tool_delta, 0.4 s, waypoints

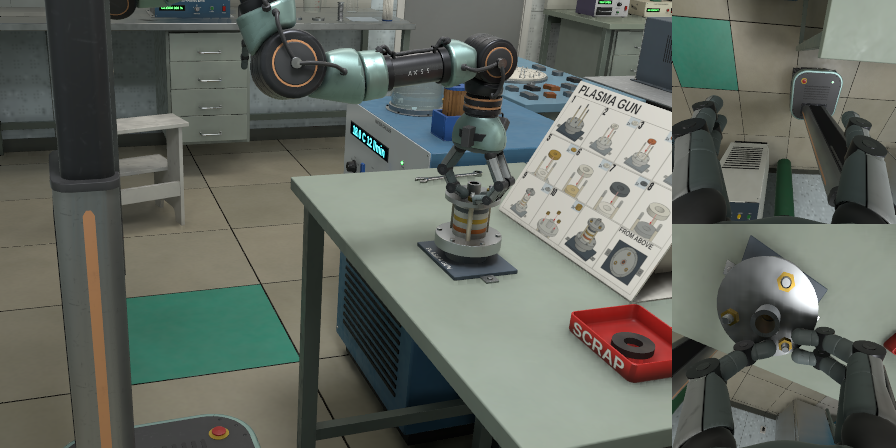R 243 432 1210, 0 100 0, 79 0 -62, 14, tips 0 -16 129, 12 15 130, -12 15 130. L -161 329 1729, 0 100 0, 33 0 -94, 126, tips 0 75 145, 12 -74 147, -12 -74 147. Base. Camera 554, 2 37 93, 100 -4 0

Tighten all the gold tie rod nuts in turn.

R500499502500500500496t500505500i500495500m500500500 L500501500501500500500 B500500500
